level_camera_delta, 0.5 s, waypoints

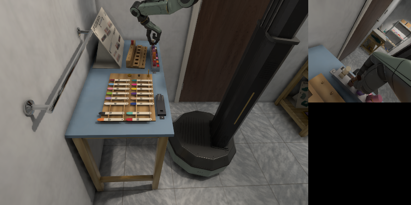R 29 554 1208, 0 100 0, 98 0 20, 6, tips 20 38 149, 21 73 150, 8 54 76, -14 52 67. Base. Camera 1415, 4 69 72, 100 -6 0

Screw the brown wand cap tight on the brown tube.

R501500500500444500505t500497500i500502500m500499500r500499500 B500500500
